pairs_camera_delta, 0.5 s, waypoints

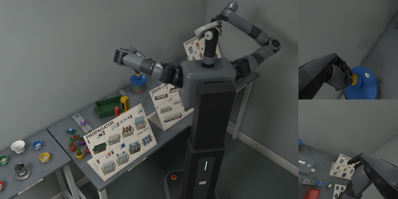R 469 -492 1913, 1 77 64, -38 -59 71, 70, tips 17 -13 122, 29 104 124, 6 44 75, -13 40 66. L -89 -219 2135, 2 77 64, 36 60 -72, 1, tips 16 -37 123, 24 -56 125, 6 -53 123, -13 -41 61. Base. Camera 1366, -1 -77 -64

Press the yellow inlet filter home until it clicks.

R: position x=-1 y=+0 z=+1 rotation rx=+0.0 ry=+0.0 rz=+0.0 grip=+1 thumb thumb_x=+1 thumb_y=+0 thumb_z=+0 index index_x=+0 index_y=+2 index_z=+0 middle middle_x=+0 middle_y=+0 middle_z=+0 ring ring_x=+0 ring_y=+0 ring_z=+0 | L: position x=-2 y=+10 z=+10 rotation rx=-0.1 ry=+0.0 rz=+0.1 grip=-1 thumb thumb_x=+2 thumb_y=-7 thumb_z=-2 index index_x=+0 index_y=+4 index_z=-1 middle middle_x=+0 middle_y=+0 middle_z=+0 ring ring_x=+0 ring_y=+0 ring_z=+0
